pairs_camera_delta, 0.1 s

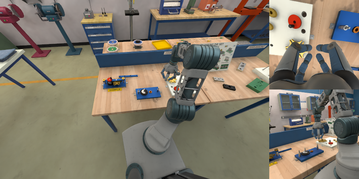R 294 -106 818, -1 61 80, -86 -41 30, 26, tips 0 -23 158, 23 0 157, 0 23 158, -23 0 157. Base. Camera 684, 0 -60 -80

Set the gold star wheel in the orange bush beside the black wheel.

position x=+42 y=-15 z=+18 rotation rx=+0.6 ry=+3.4 rz=+3.7 thumb thumb_x=+0 thumb_y=-1 thumb_z=-1 index index_x=+1 index_y=+0 index_z=+0 middle middle_x=+0 middle_y=+0 middle_z=-1 ring ring_x=+0 ring_y=+0 ring_z=+0 | base forward=+0 left=+0 turn_left=+0.0
